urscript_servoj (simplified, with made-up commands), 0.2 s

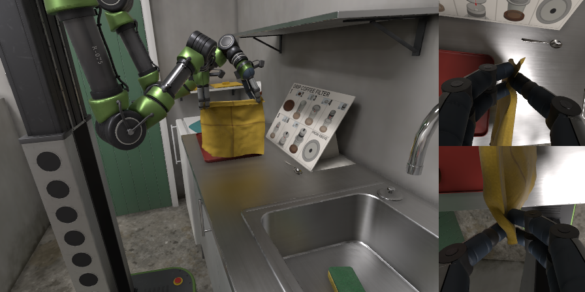R joints -35 1 127 42 -92 138, 357 90 253, 1 22 -98, 4 -97 -22, 0, tips 0 -9 145, 12 4 147, -12 3 147. L joints -2 10 115 46 -94 106, 572 110 253, 35 -13 -93, 6 -99 16, 0, tips 0 6 146, 12 -7 147, -12 -6 148. Torso joints 816. Base. Camera 289 -860 453, 12 92 -36, 99 -15 -6
right: servoj([-0.6073, 0.0161, 2.2234, 0.7278, -1.6032, 2.4003])
right: rq_move(255)
right: set_thumb([0.000, -0.009, 0.145])
right: set_index([0.012, 0.004, 0.147])
right: set_middle([-0.012, 0.003, 0.147])
left: servoj([-0.0331, 0.1797, 1.9987, 0.8079, -1.6437, 1.8541])
left: rq_move(255)
left: set_thumb([0.000, 0.006, 0.146])
left: set_index([0.012, -0.007, 0.147])
left: set_middle([-0.012, -0.006, 0.148])
set_torso([0.816])
set_base([0.000, 0.000, 0.0000])

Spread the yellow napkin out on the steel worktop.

right: servoj([-0.6248, -0.0168, 2.1836, 0.7118, -1.5397, 2.3590])
right: set_thumb([0.000, 0.001, 0.141])
right: set_index([0.012, -0.004, 0.143])
right: set_middle([-0.012, -0.006, 0.143])
left: servoj([-0.0326, 0.1632, 1.9553, 0.7842, -1.6185, 1.8220])
left: set_thumb([0.000, -0.008, 0.140])
left: set_index([0.012, 0.004, 0.143])
left: set_middle([-0.012, 0.005, 0.143])
set_base([0.000, 0.000, -0.0002])
